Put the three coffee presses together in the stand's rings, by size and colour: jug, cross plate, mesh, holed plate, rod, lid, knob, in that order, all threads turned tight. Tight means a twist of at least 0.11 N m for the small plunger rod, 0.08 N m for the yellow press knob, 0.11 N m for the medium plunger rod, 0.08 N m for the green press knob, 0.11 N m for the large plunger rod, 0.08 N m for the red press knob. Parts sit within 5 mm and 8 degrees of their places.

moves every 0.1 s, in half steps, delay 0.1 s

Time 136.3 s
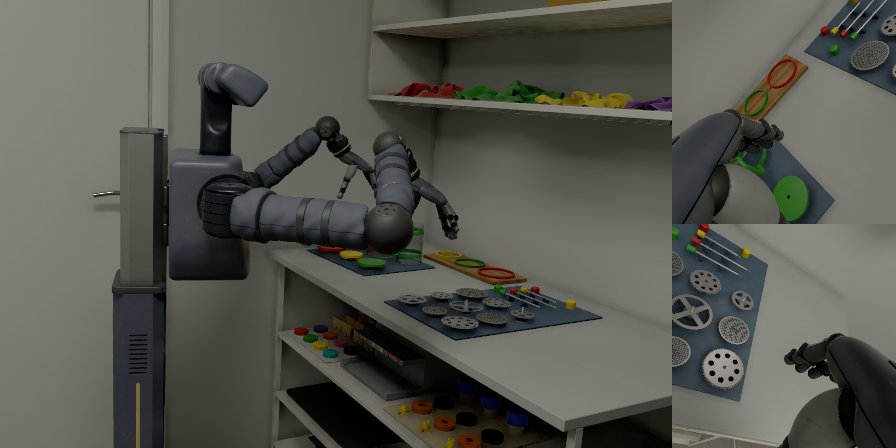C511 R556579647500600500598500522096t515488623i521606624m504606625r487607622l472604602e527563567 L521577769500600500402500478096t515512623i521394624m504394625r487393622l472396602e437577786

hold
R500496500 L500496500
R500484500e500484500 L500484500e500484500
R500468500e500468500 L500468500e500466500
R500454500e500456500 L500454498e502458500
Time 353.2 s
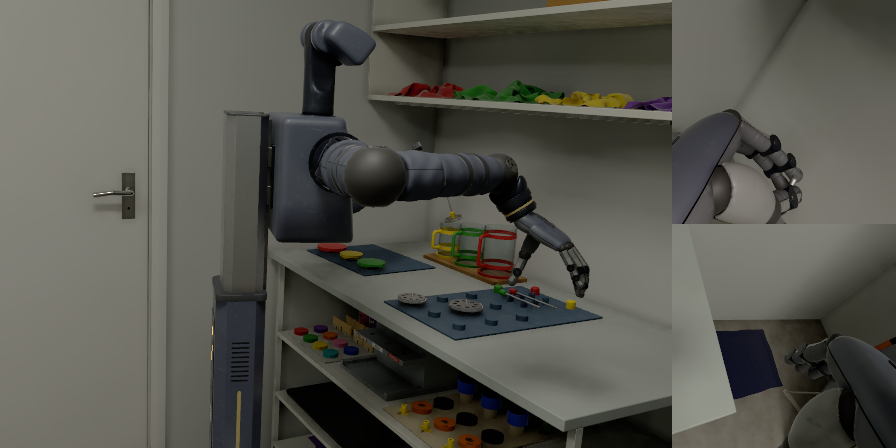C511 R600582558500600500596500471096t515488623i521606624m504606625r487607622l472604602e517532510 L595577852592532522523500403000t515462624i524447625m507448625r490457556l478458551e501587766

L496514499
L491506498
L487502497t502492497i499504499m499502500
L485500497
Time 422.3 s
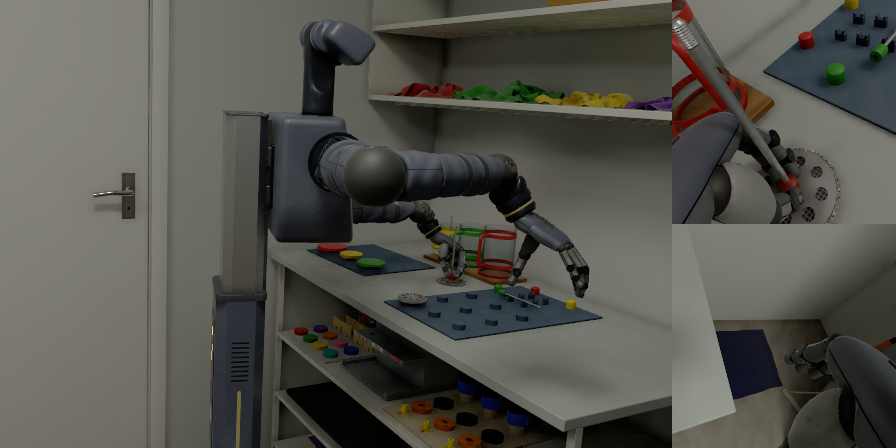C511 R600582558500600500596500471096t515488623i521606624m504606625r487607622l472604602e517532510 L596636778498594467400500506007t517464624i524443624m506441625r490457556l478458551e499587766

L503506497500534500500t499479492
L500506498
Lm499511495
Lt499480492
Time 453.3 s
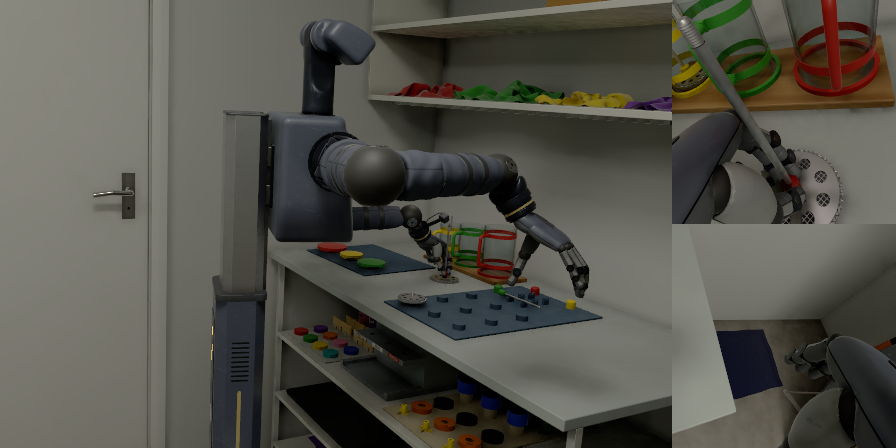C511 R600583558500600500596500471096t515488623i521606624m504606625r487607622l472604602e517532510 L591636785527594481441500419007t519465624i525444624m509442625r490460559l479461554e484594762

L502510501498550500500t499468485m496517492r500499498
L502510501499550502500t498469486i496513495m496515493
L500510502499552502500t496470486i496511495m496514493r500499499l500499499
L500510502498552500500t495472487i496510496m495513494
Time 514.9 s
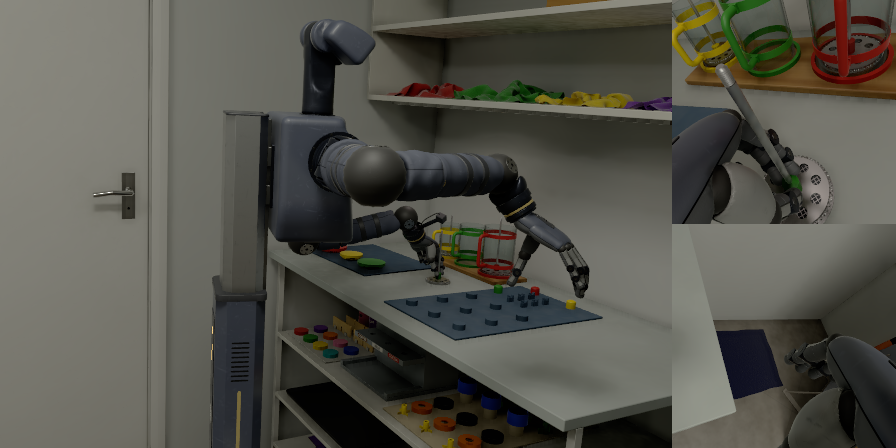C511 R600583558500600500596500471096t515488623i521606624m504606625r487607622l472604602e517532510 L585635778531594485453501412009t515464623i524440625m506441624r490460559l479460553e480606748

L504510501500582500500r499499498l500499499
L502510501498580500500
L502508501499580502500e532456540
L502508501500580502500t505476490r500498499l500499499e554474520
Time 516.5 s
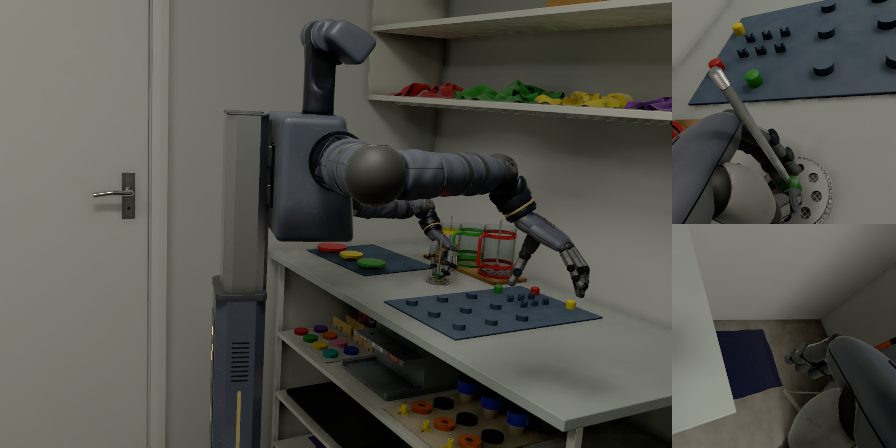C511 R600583558500600500596500471096t515488623i521606624m504606625r487607622l472604602e517531510 L586635778482594472416500555009t515464623i524441625m506441624r490457556l478458551e511582766

L498498500500460500500t501503500i500497500m500496500
L494500501500426500500t501504500i500496500m500495500
L492500502498410500500t500508500i500492500m500493500r500501502l500501501
L494498501498406499500m500495501r500502506l501503503
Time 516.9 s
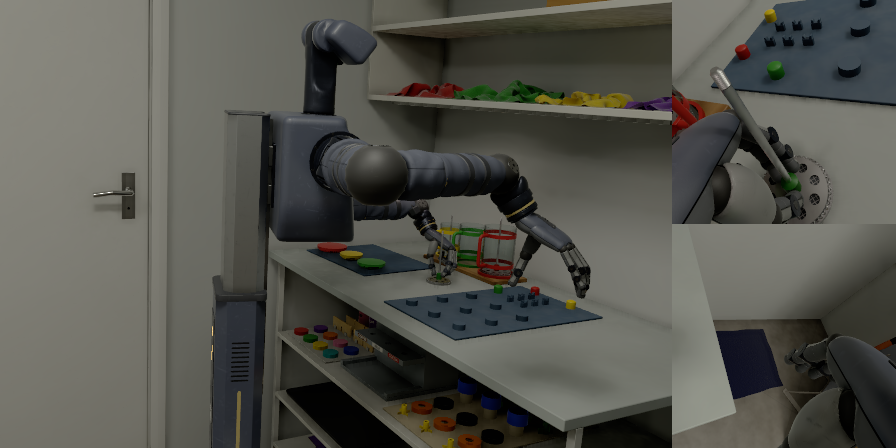C511 R600583558499600500596500471096t515488623i521606624m504606625r487607622l472604602e517531510 L586635778490594468404500529016t515468624i524437625m506437624r490457556l478458551e499586767

L497498497500410498500i500496500m500496501r500502504l500502505e412528486
L497500495500414498500t500503501r500501507e437538470
L497502495498414500500r500501505l500500502
L497500497498412500500r500501505l501501504e484558442
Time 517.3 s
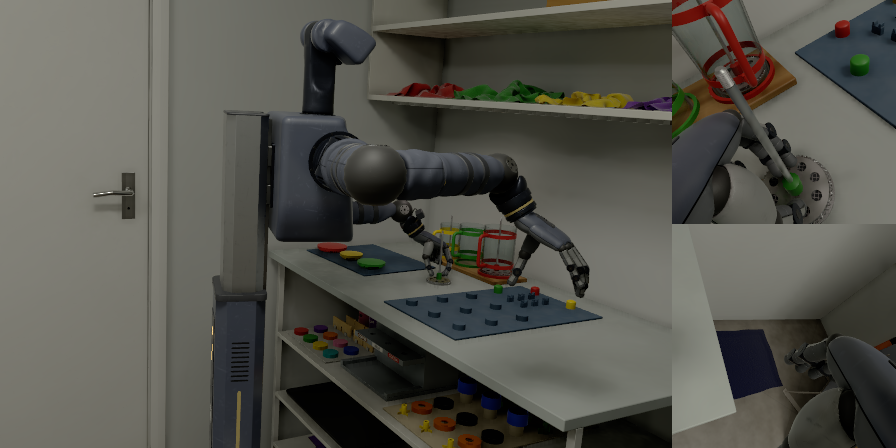C511 R600582558500600500596500471096t515488623i521606624m504606625r487607622l472604602e517531510 L586635778513594469407501463029t515475624i524431625m506432625r490459561l478460555e479592764

L497500497500408500500r500500502
L497500497500406500500r500500501
L499500496500404500500
L501502494498406500500l500500501
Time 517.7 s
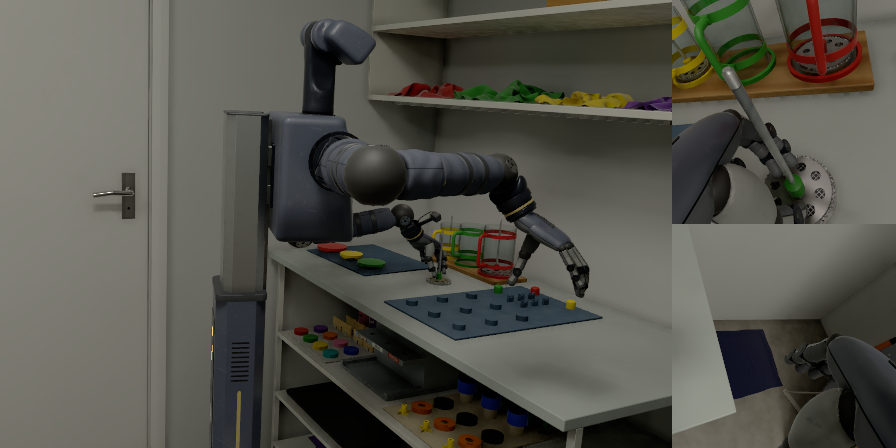C511 R600582558500600500596500471096t515488623i521606624m504606625r487607622l472604602e517531510 L585635777531594483451501413030t515476625i524431625m506431625r490460566l479461559e480605749

L503502493499434502500
L503502495500472502500
L501502498
hold
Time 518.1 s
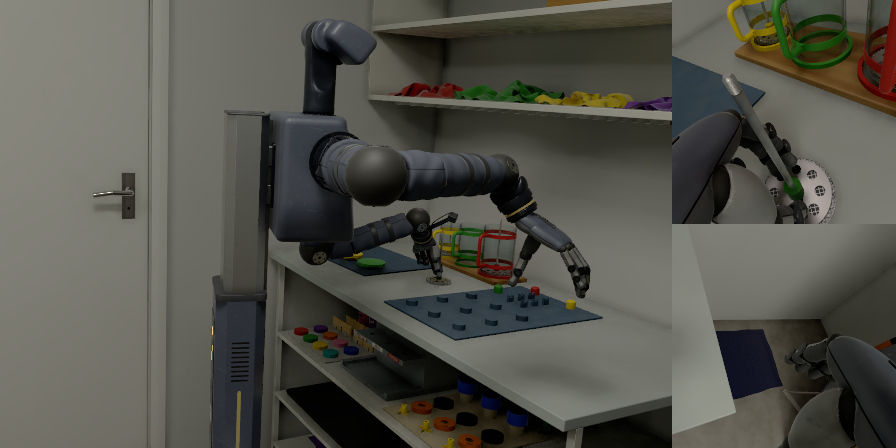C511 R600583558500600500596500471096t515488623i521606624m504606625r487607622l472604602e517531510 L586634777535593499496501400030t515476625i524431625m506431625r490460566l478461560e491612736

hold
hold
hold
L501502498
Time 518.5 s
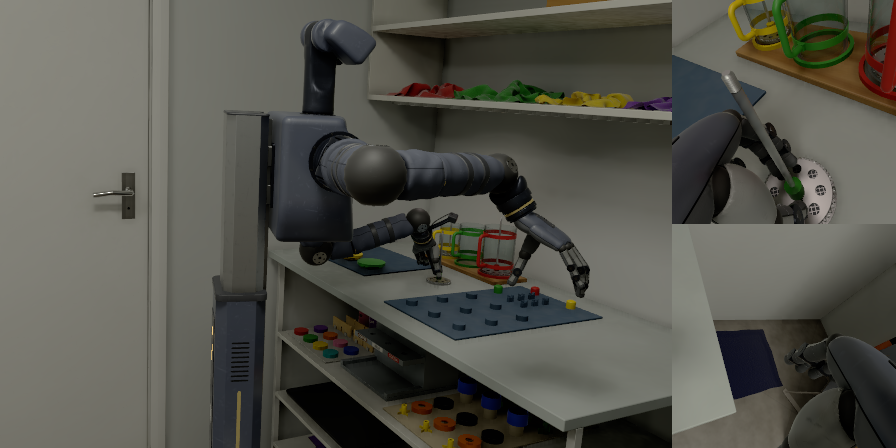C511 R600583558500600500596500471096t515488623i521606624m504606625r487607622l472604602e517531510 L585635777535594499496501400030t515476625i524431625m506431625r490460566l478461560e491612736

hold
hold
Lt500497500m500501501
Lt500489500i500509501m500509501
Lt500489500i500511500m500511500
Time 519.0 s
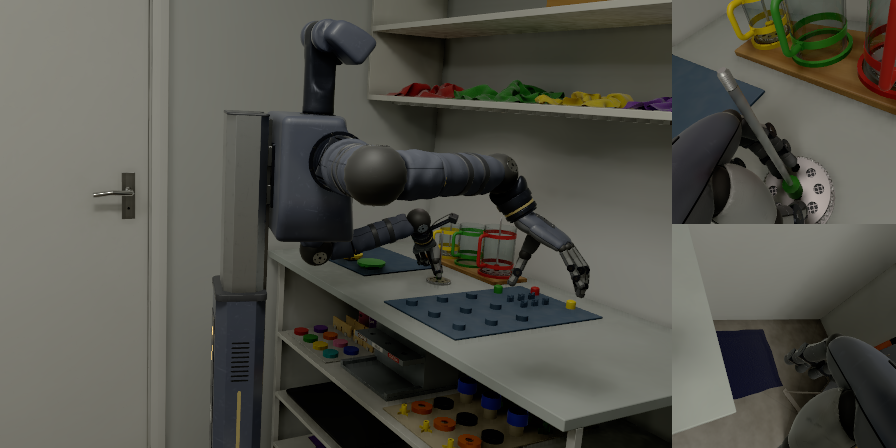C511 R600583558500600500596500471096t515488623i521606624m504606625r487607622l472604602e517531510 L586635777535594499496501400030t515476625i524431625m506431625r490460566l478461560e491612736

Lt500495500i500508500m500506500
Lt500499499i499502499m500502499
Lt501491497i499504499m500504498r500500499l500500499
Lt502481493i498509497m500509496r500500497l501500497
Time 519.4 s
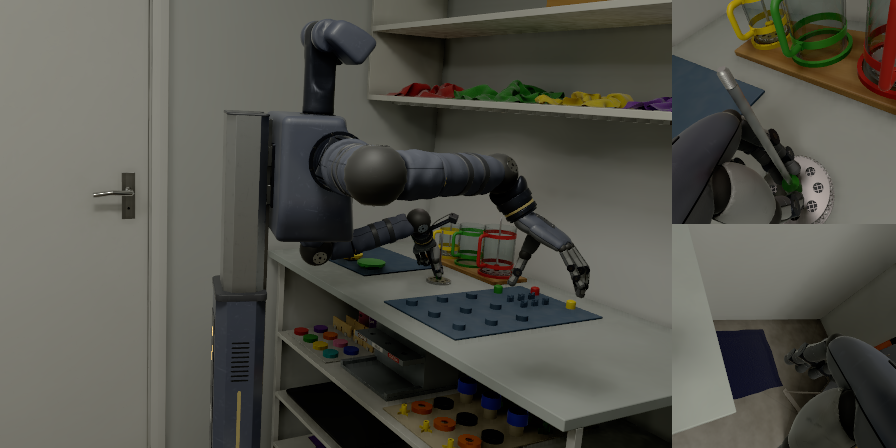C511 R600583558500600500596500471096t515488623i521606624m504606625r487607622l472604602e517531510 L586635777535594499496500400013t515468625i524439625m506440626r490460566l478461560e491612736

Lt503473489i498514495m499513494
Lr500500497l501499497
L500502502t503480492i498511496m499511495r500500497l501499497
L500506502t503484495i498509497m500509496
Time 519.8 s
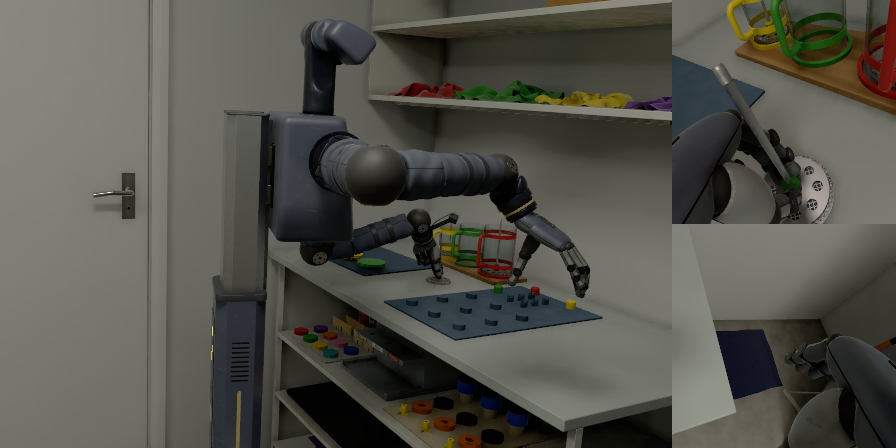C511 R600583558500600500596500471096t515488623i521606624m504606625r487607622l472604602e517531510 L586635777535594499496501400008t514464623i524441625m506441625r490460563l479461557e491612736

L499508502500522500500t503485495r500500497l500500498e477490524
L499506504498556500500t502484494m500508497r500500497l500500498
L499506506499576502500t502482494l500500498
L501506506500582502500t501481493i498510497r500499498l500499498
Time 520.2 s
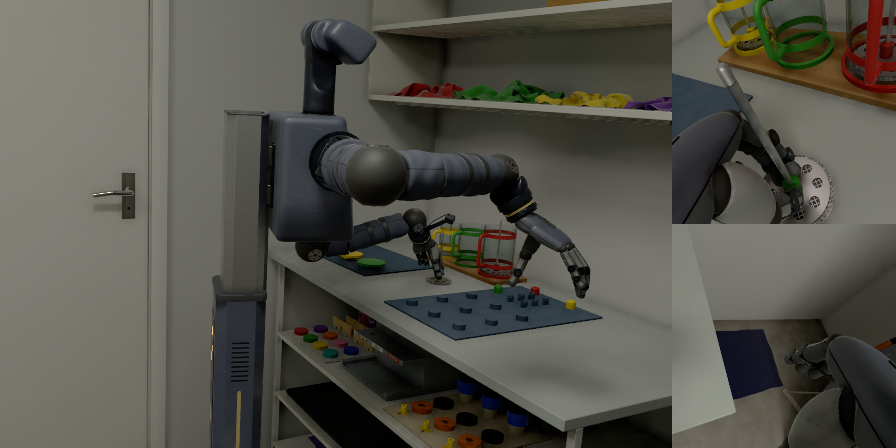C511 R600583558500600500596500471096t515488623i521606624m504606625r487607622l472604602e517531510 L586635777534594493477501403009t516465624i524441625m506442624r490460559l479460554e486610741

L501506504500582500500t501480492i498510496m499509496
L502506501500582500500t501481493m499508496r499499498
L502506501498582500500t501482493r499499499l500499499
L503506503499580502500t501481493
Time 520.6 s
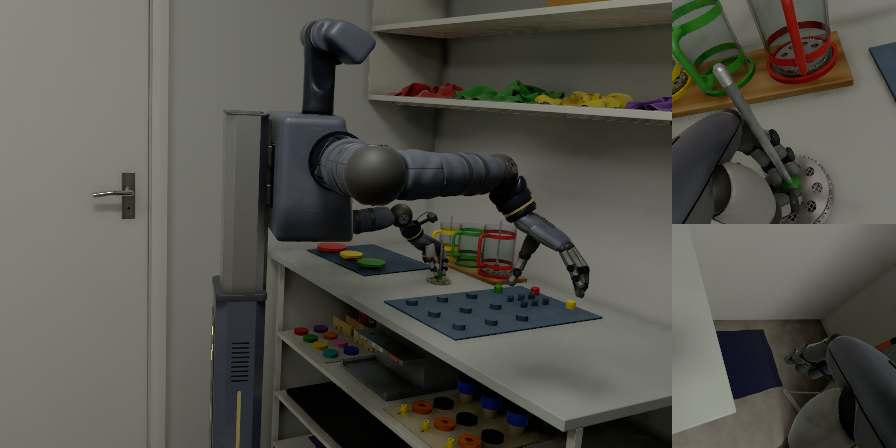C511 R600583558500600500596500471096t515488623i521606624m504606625r487607622l472604602e517531510 L586635777523594475425501433008t515465624i524441625m505442624r490459557l479459552e477598758

L503506505500580500500t501480492i497510496m500509496r500498499
L503506503500580500500t501478491i497511496
L502506501500580500500
L504506501500582500500t501478491i498513496m500510496
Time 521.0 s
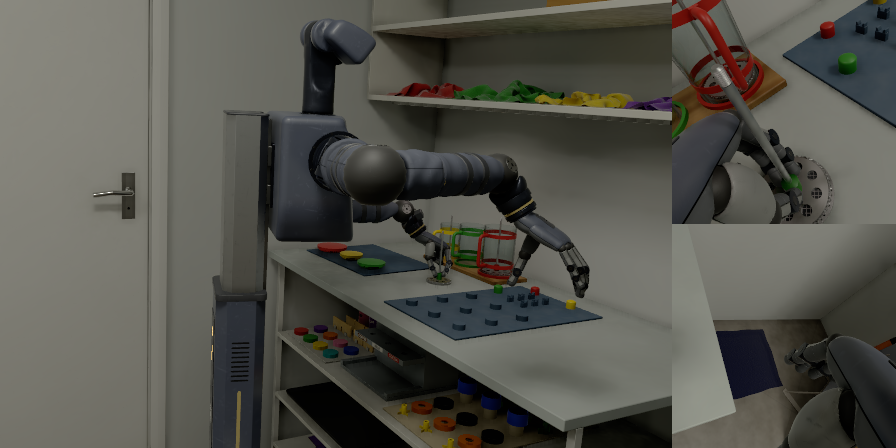C511 R600583558500600500596500471096t515488623i521606624m504606625r487607622l472604602e517531510 L586635778505594467401500487008t515464624i524441625m505442624r490457556l478458551e485588767

L504506499500582500500
L504506499500580500500i498513495
L503504497500558500500t501480492i497511495
L500504498500526502500
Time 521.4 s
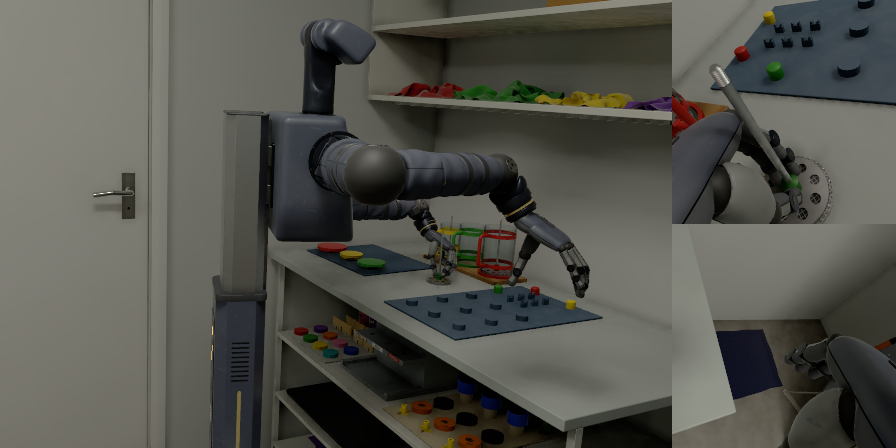C511 R600582558500600500596500471096t515488623i521606624m504606625r487607622l472604602e517531510 L587635778486594470411501545008t515464624i524441625m505442624r490457556l478458551e506583766

Lt501481493i498510496m501508497
Lm501508496
Li498511496
L500502500t500490497i498506498m500505498
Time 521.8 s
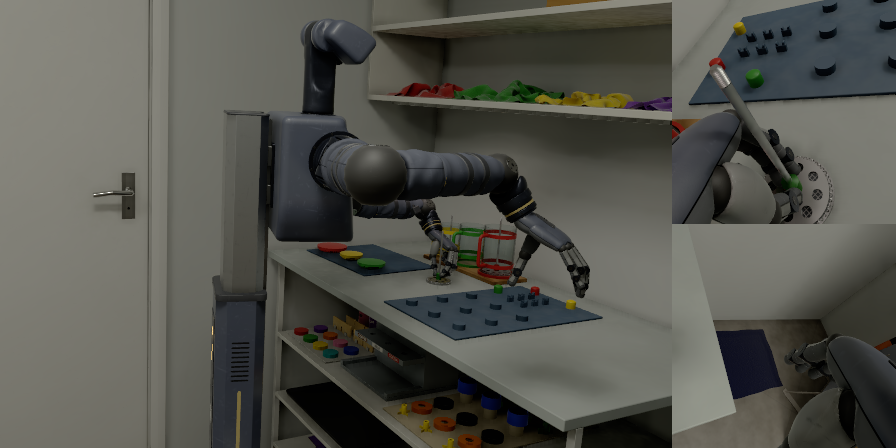C511 R600582558500600500596500471096t515488623i521606624m504606625r487607622l472604602e517531510 L586635778482594472416500555008t515464624i524441625m506442625r490457556l478458551e511581766

L500500498t500501500i499500500m499500500
L500498498t500501500i500498500m499499500
L500496500t500502500i500497500m499497500
L500498502500480500500t500503500i500496500m500496500
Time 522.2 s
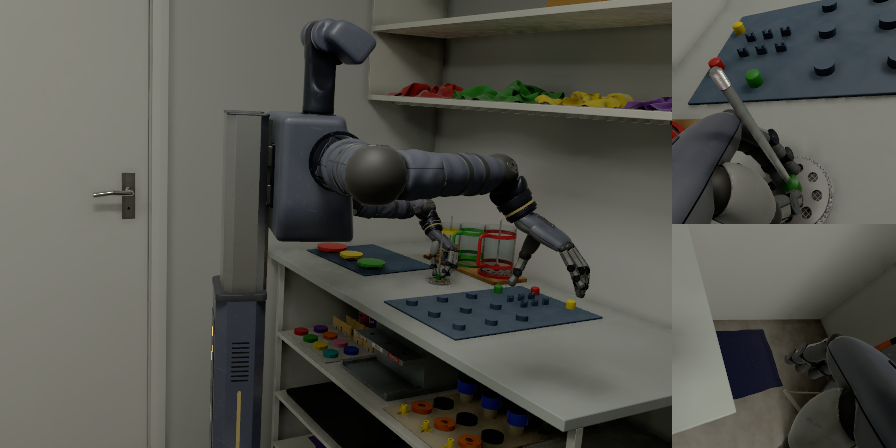C511 R600583558500600500596500471096t515488623i521606624m504606625r487607622l472604602e517531510 L586635777482594472416500555011t515466624i524440625m506441625r490457556l478458551e511581766

L498500500500442500500t500508500i500492500m500491500r500501502l500501501
L492500502500416500500t500508500r500500504l501503503
L492498500500406498500i500496500m501494500r500501503l500502505
L495498495498408499500i500499500r500502506e402534486
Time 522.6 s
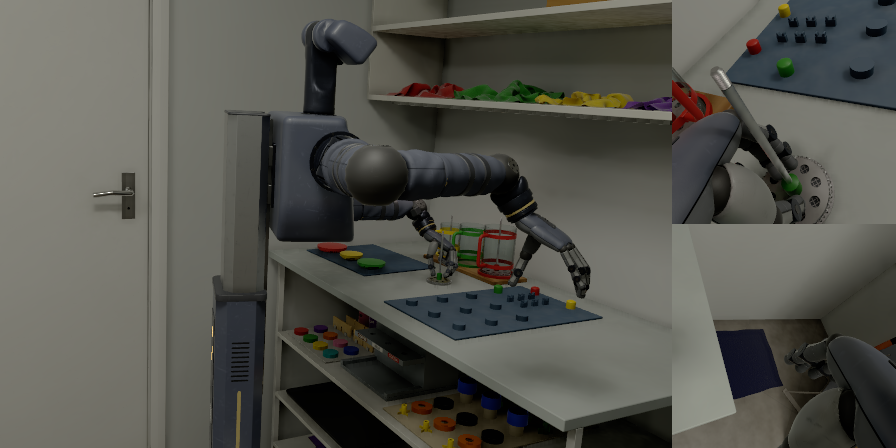C511 R600583558500600500596500471096t515488623i521606624m504606625r487607622l472604602e517531510 L586635778492594467402499521025t515473624i524432625m505433625r490458558l478460552e496586767

L498498492498410499500l500500502e432560455
L499500496500410498500r500500503l501500502e455566441
L497502497500408500500r500500502
L497500497498406500500r500500502e502566421
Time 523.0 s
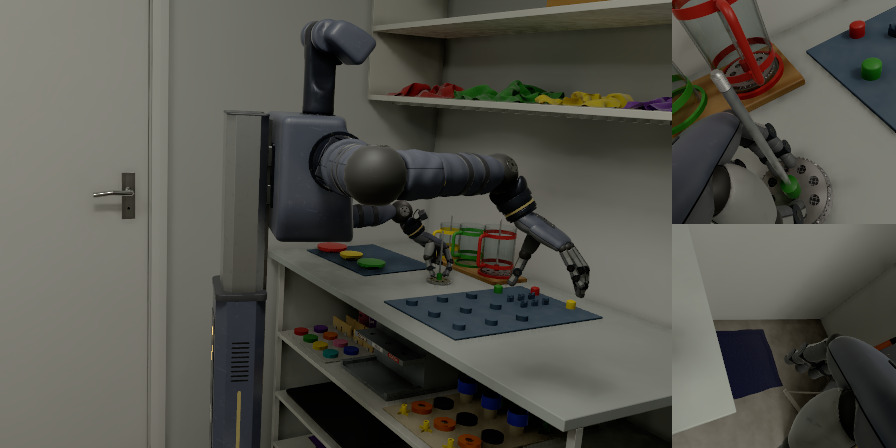C511 R600583558500600500596500471096t515488623i521606624m504606625r487607622l472604602e517532510 L586635777516594470411501454030t515475624i524431625m506431625r490460563l478461556e480596760

L497500497498404500500l500500502
L499502494500404500500r500500502
L501502494500406502500l500500502
L503500493500424502500
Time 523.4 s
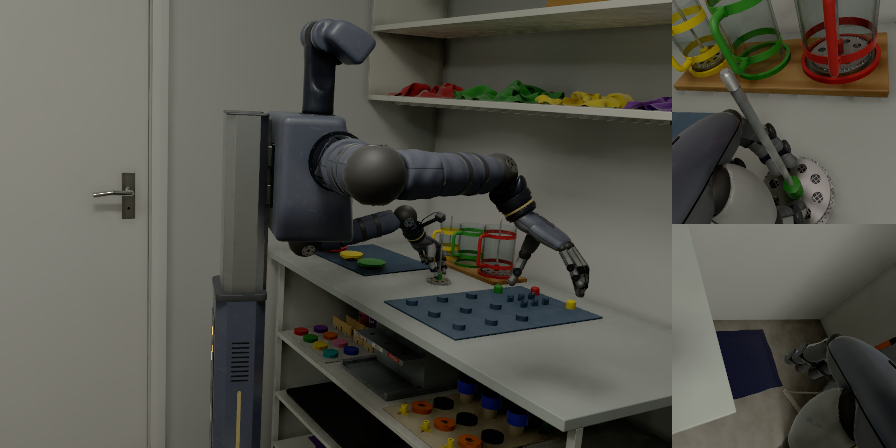C511 R600582558500600500596500471096t515488623i521606624m504606625r487607622l472604602e517531510 L586635777533593487462501407030t515475624i524431625m506431625r490460565l479461558e484610742

L503500495500460502500
hold
hold
hold
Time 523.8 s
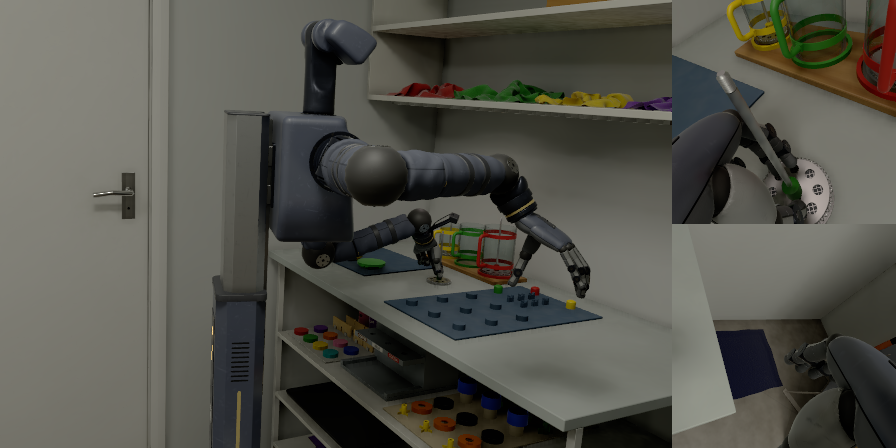C511 R600583558500600500596500471096t515488623i521606624m504606625r487607622l472604602e517531510 L586635777535594499496501400030t515475624i524431625m506431625r490459566l479461559e493614732

Lt500494500i500507500m500506500
Lt500489500i500511500m500511500
Lt500492500i500508500m500508500
Lt501494499i499502499m500502499r500500499
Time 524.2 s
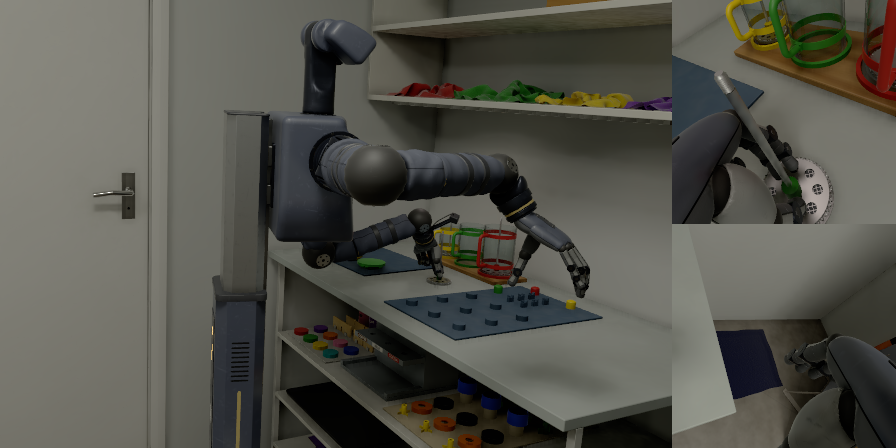C511 R600583558500600500596500471096t515488623i521606624m504606625r487607622l472604602e517531510 L586635777535594499496501400020t515471624i524437625m506436625r490459566l479461559e493614732

Lt502486495i499505497m500505497r500500497l500500498
Lt503477491i498510496m499510495l501500497
L500502500t502477490i498512496m499511495r500500497
L498506499t502479491i498512496m499511495r500500497l501499497
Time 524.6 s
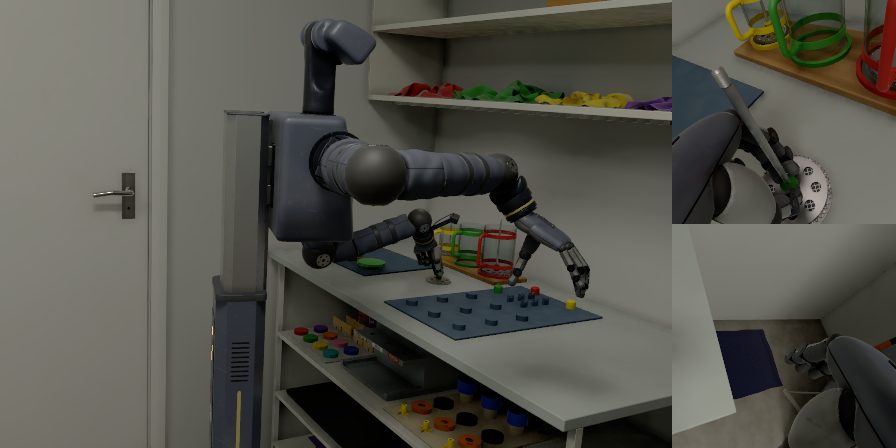C511 R600583558500600500596500471096t515488623i521606624m504606625r487607622l472604602e517531510 L586635777535594499496501400009t516464623i524440624m506439624r490459564l479461558e493614732

L498508500498514500500t502479491m500512495r500500497
L499508502498546500500r500500497l500500498e455486546
L501506504500572500500t503478491r500500497l500500498e439472572
L501506506500580500500
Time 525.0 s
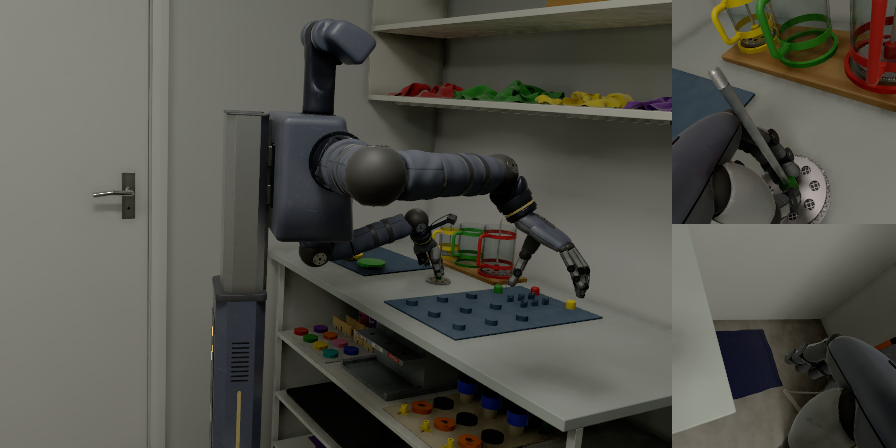C511 R600583558500600500596500471096t515488623i521606624m504606625r487607622l472604602e517531510 L586635777534594494481501402008t515464623i524442624m506440623r490459561l479460555e489612736

L501506506498580500500r500499497l500499498
L503506503498582500500
L504506501500582500500
L505506503500582500500m499511496r499499499l500499499
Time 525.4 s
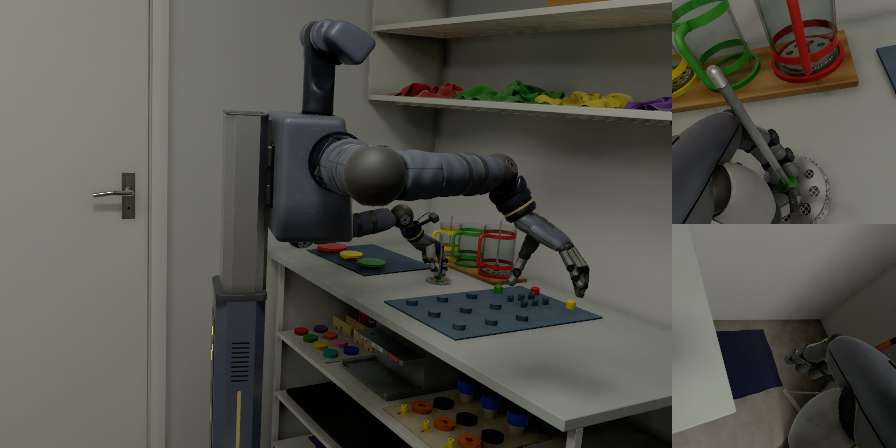C511 R600582558500600500596500471096t515488623i521606624m504606625r487607622l472604602e517532510 L586635777525594476429501430008t515464623i524442624m506440623r490459558l479460552e479602753

L505506503498580500500e531452546
L505506503500580500500
L506506501500582500500r500499499
L506506501500582500500
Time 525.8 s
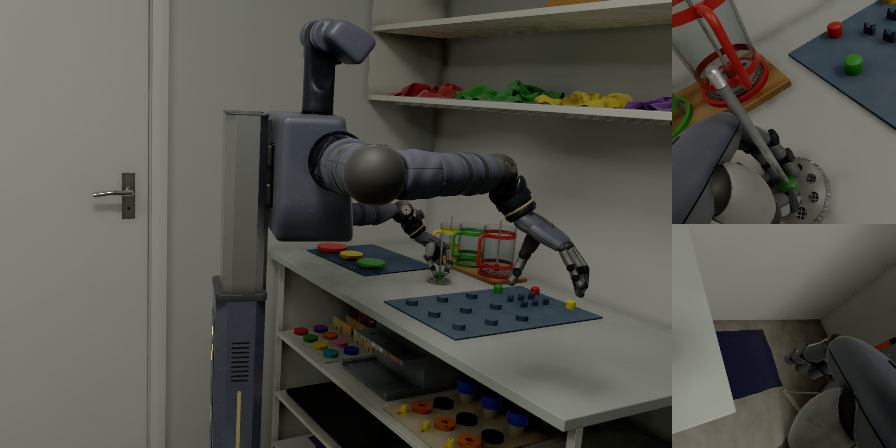C511 R600582558500600500596500471096t515488623i521606624m504606625r487607622l472604602e517531510 L586635777507594467402501482008t515464623i523443624m506441624r490458557l478459551e484591764

L506506499500582502500
L505508497500582502500
L505506497500566500500
L503504497500534500500
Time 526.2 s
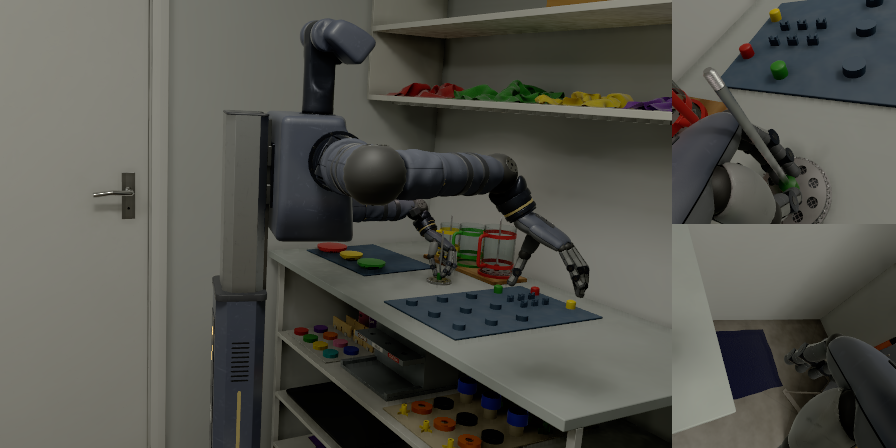C511 R600582558500600500596500471096t515488623i521606624m504606625r487607622l472604602e517531510 L587636777487594469409500541008t515464623i523443624m506441624r490457556l478459551e505585765

hold
hold
L498502499t502482493i498507497m500509496
L498500499t501493498i499503499m500503499
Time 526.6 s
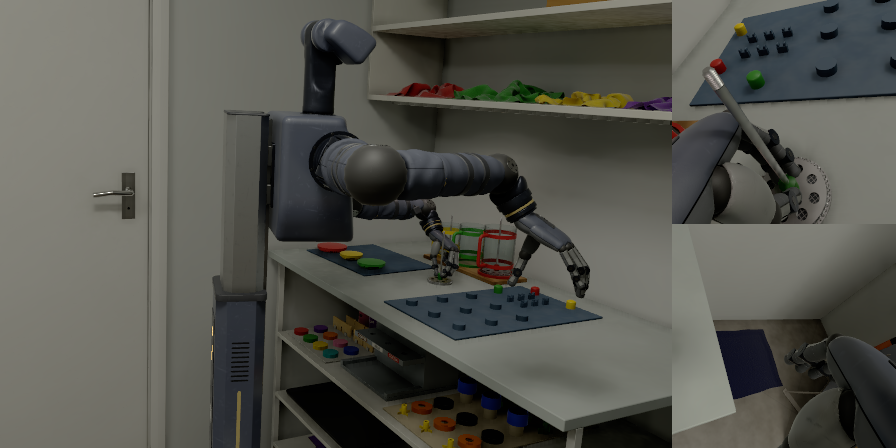C511 R600583558500600500596500471096t515488623i521606624m504606625r487607622l472604602e517531510 L587636777483594472416501554008t515464623i524442624m506440624r490457556l478459551e512582765

L500498498t500501500i500499500m500499500
L500498500499494502500t500502500i500499500m500498500
L497498503500462500500t500503500i500497500m500497500
L495500503500426500500t500503500i500496500m500496500
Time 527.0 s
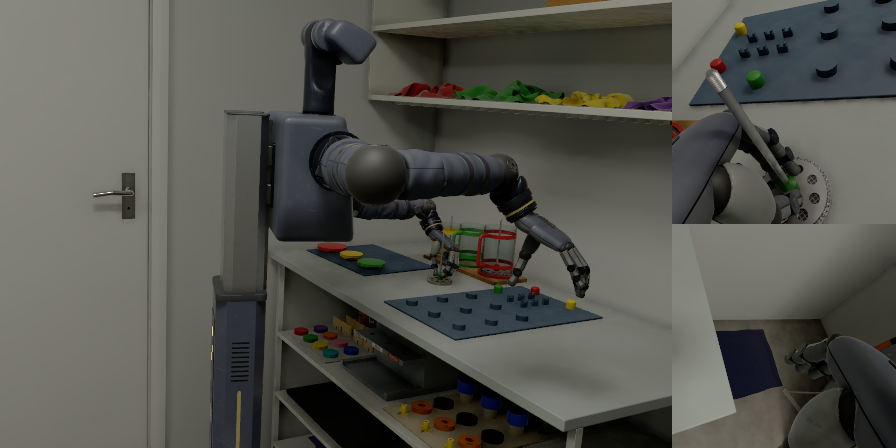C511 R600583558500600500596500471096t515488623i521606624m504606625r487607622l472604602e517531510 L587635777482594471415500553012t515466623i524440624m506439624r490457556l478459551e511582765

L492498502500410500500t500508500i500492500m500492500r500501504l500501503
L494498501500408498500t500507501i500492501m500493501
L497498497498408499500t500506501m500496501r500503505e413534482
L497500497498410499500i500498501r500501505l501502503e439550459
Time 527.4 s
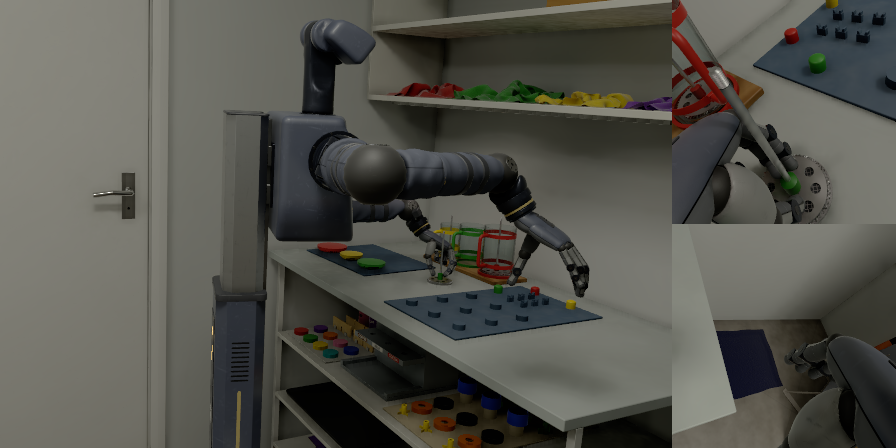C511 R600582558500600500596500471096t515488623i521606624m504606625r487607622l472604602e517531510 L586635778502594467400500495025t515473624i523433625m506432624r490458559l478459554e488589766

L497502497498410500500r500501505l501502503e462558443
L497500497500406500500r500499503l501501503
L497500497500404500500r500500502
L497500497500406500500l500500502
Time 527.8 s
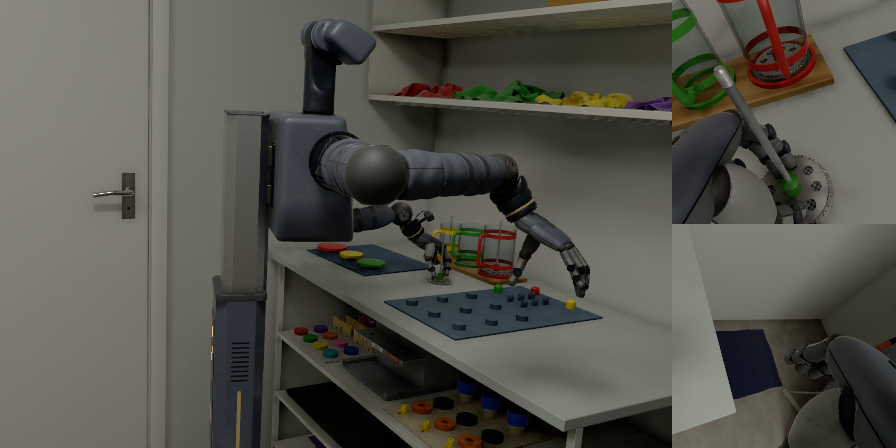C511 R600582558500600500596500471096t515488623i521606624m504606625r487607622l472604602e517531510 L586635777523594475426500433030t515476624i523431626m506431625r490460565l479461557e479601755

L499500494498406500500r500500501
L501502494498410500500
L503502493500440502500l500500501
L503502495500476502500
